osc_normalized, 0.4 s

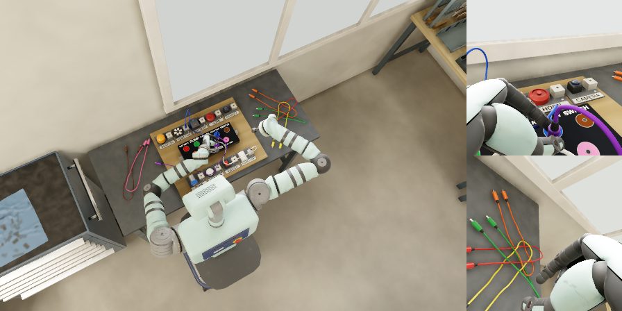R 358 -501 1061, -17 -19 -97, 77 -64 0, 11, tips 13 23 104, 13 55 105, 5 37 63. L 460 -230 941, -3 -73 -69, -100 3 1, 2, tips 12 -29 104, 13 -49 105, 6 -38 53. Base. Camera -148 141 2694, 26 -22 -94, -47 -88 7

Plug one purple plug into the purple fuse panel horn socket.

[0.000, 0.000, 0.000, 0.000, 0.000, 0.000, 0.74, 0.000, 0.000, 0.000, 0.000, 0.000, 0.000, 0.000, 0.000, 0.000, 0.004, 0.008, -0.110, 0.000, 0.008, 0.000, 1.00, 0.000, 0.000, 0.000, 0.000, 0.000, 0.000, 0.000, 0.000, 0.000, 0.000, 0.000, 0.000]
